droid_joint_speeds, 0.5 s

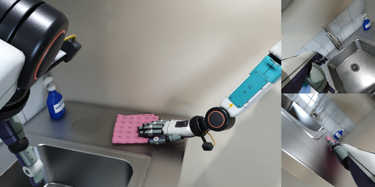R joints 58 89 -110 101 -56 -24 146, 400 -496 876, 33 -2 -94, 94 -3 33, 30, tips 55 103 75, 28 144 88, 5 154 91, -17 145 88, -39 121 80. L joints 94 16 -77 100 58 -97 78, 527 -53 1204, 0 0 -100, -100 0 0, 93, tips 15 10 122, 21 -103 119, 4 -105 123, -13 -106 119, -28 -102 98. Torso joints 504. Camera 264 108 1438, 29 -83 -49, -95 -30 -5

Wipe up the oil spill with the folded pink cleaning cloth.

[0.14, -0.29, 0.07, -0.19, 0.86, -0.03, -0.66, 0.84, 0.000, 0.000, 0.000, -0.001, -0.003, 0.004, -0.002, 0.000, 0.000, -0.001, -0.002, 0.002, 0.000, 0.000, 0.000, 0.00, 0.00, 0.00, 0.00, 0.00, 0.00, 0.00, 0.00, 0.000, 0.000, 0.000, 0.000, 0.000, 0.000, 0.000, 0.000, 0.000, 0.000, 0.000, 0.000, 0.000, 0.000, 0.000, 0.000]
